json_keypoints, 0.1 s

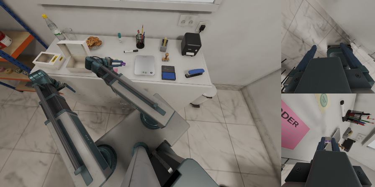R 528 -268 910, 2 -82 -57, 15 -57 81, 22. L 619 197 808, 0 0 -100, 4 -100 0, 80. Camera 9 -39 1487, 33 -28 -90, -64 -76 0
{"right": {"points": [524.8, -170.2, 978.5, 524.7, -256.6, 892.6, 530.8, -280.1, 926.4]}, "left": {"points": [619.2, 196.6, 928.2, 621.4, 146.9, 808.1, 617.2, 246.8, 808.3]}}

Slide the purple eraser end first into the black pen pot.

{"right": {"points": [525.4, -172.8, 979.9, 533.9, -260.8, 896.4, 522.8, -282.7, 927.8]}}
